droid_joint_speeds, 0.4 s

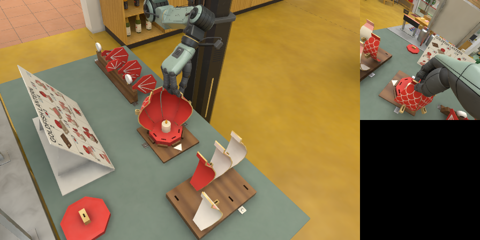R joints -100 -18 132 -37 -98 75, 147 318 980, -3 14 -99, 96 29 1, 0, tips 20 46 149, 31 66 149, 8 66 150, -13 52 67. Torso joints 787. Base. Camera 440 966 1584, -29 -62 -73, -93 37 6

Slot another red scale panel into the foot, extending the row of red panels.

[0.00, -0.01, -0.04, 0.00, 0.04, 0.03, 1.00, 0.000, 0.000, 0.000, 0.000, 0.000, 0.000, 0.000, 0.000, 0.000, 0.000, 0.000, 0.000, 0.000, 0.000, 0.000, 0.000]
